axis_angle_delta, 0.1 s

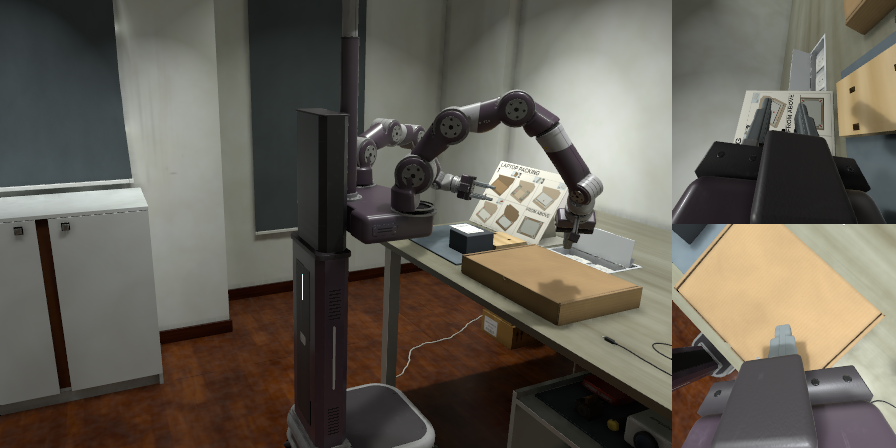R 475 -354 186, 33 47 -82, 82 -58 0, 0. L 651 220 195, 59 -80 -13, -20 1 -98, 35. Base. Camera -715 -1475 662, 37 89 -27, 92 -39 1

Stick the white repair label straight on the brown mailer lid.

right position: 0.0 0.0 0.0; rotation: -0.70 -0.71 -0.01 0.2
left position: -4.5 0.9 -2.6; rotation: 0.52 -0.15 -0.84 16.7
base: 0.0 0.0 0.0
